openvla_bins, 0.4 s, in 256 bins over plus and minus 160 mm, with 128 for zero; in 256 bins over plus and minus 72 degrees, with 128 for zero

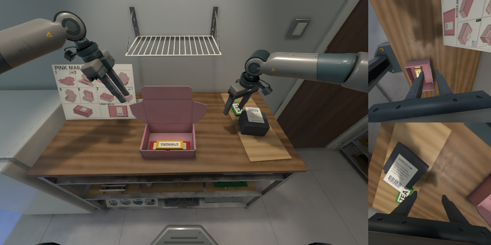R 248 -66 714, -5 56 83, -90 33 -27, 82. L -250 -109 589, 31 64 70, 0 -74 68, 36. Base. Head 0 47. Camera 605, 0 -68 -73

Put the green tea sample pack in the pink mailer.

173 91 182 130 142 147 163 128 128 128 128 128 128 71 128 128 128 128 128
